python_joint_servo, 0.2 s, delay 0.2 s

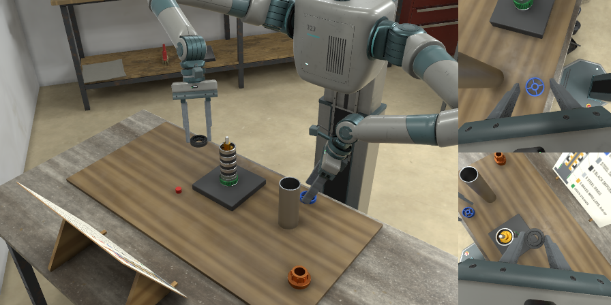R joints 117 37 -118 112 -85 51 27, 630 -118 1115, 28 28 -92, 72 -70 1, 51. L joints 91 55 -115 135 -117 51 22, 460 169 947, 17 -36 -92, -91 -42 0, 77. Torso joints 787. Base. Camera 1461 748 1913, -60 -54 -58, -65 76 -4
right.servo_j([2.038, 0.648, -2.068, 1.955, -1.487, 0.887, 0.465])
right.gripper.move(0.051)
left.servo_j([1.597, 0.959, -2.013, 2.362, -2.034, 0.887, 0.392])
left.gripper.move(0.077)
torso.move(0.787)
base.move(0.000, 0.000, 0.000)

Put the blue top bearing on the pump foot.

right.servo_j([2.066, 0.600, -2.009, 2.087, -1.479, 0.893, 0.496])
right.gripper.move(0.041)
left.servo_j([1.595, 0.958, -2.013, 2.361, -2.035, 0.887, 0.393])
